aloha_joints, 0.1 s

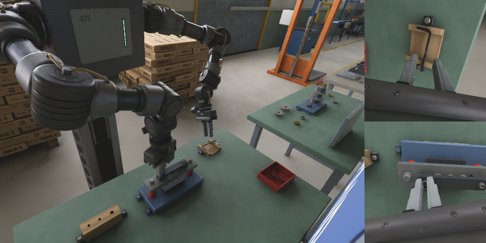R joints 81 8 -105 92 -74 -9 167, 477 -61 131, 0 0 -100, -11 99 0, 8. L joints 65 62 -119 117 -9 -35 -172, 426 318 62, 45 -25 -86, -84 22 -50, 30. Torso joints 884. Base. Camera 828 -402 670, -52 65 -55, 75 66 6
[1.133, 1.083, -2.080, 2.033, -0.153, -0.603, -3.007, 0.27, 1.418, 0.140, -1.832, 1.602, -1.290, -0.163, 2.923, 0.08, 0.884, 0.000, 0.000, 0.000]

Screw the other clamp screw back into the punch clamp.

[1.134, 1.083, -2.080, 2.034, -0.154, -0.604, -3.006, 0.27, 1.452, 0.133, -1.890, 1.612, -1.237, -0.132, 2.407, 0.21, 0.884, 0.000, 0.000, 0.000]
